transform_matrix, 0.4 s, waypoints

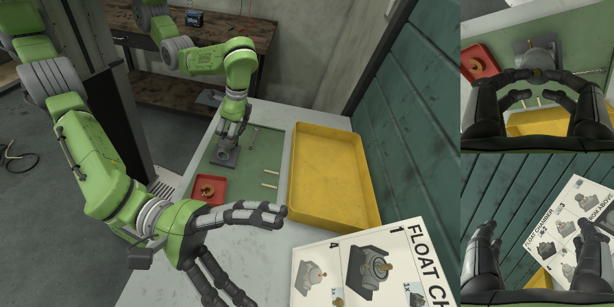R 671 -358 292, 99 -1 11, 9 -59 -80, 126, tips 18 -74 147, 18 74 147, -18 74 147, -18 -74 147. L 461 34 118, 0 0 -100, 4 100 0, 16, tips 18 16 130, 18 -16 131, -18 -16 130, -18 16 131. Base. Camera 657 -460 591, -26 64 -72, 90 43 7
right matrix: -0.071 0.086 0.994 0.671 -0.806 -0.592 -0.007 -0.358 0.587 -0.801 0.112 0.292; gripper: 0.126; thumb: 0.018 -0.074 0.147; index: 0.018 0.074 0.147; middle: -0.018 0.074 0.147; ring: -0.018 -0.074 0.147
left matrix: -0.999 0.045 0.001 0.461 0.045 0.999 0.003 0.034 0.000 0.003 -1.000 0.118; gripper: 0.016; thumb: 0.018 0.016 0.130; index: 0.018 -0.016 0.131; middle: -0.018 -0.016 0.130; ring: -0.018 0.016 0.131
base: 0.000 0.000 0.000

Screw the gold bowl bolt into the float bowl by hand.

right matrix: -0.072 0.087 0.994 0.671 -0.806 -0.592 -0.007 -0.357 0.587 -0.801 0.112 0.293
left matrix: -0.618 -0.786 -0.001 0.455 -0.786 0.618 0.003 0.048 -0.001 0.003 -1.000 0.118; middle: -0.018 -0.015 0.131; ring: -0.018 0.015 0.131
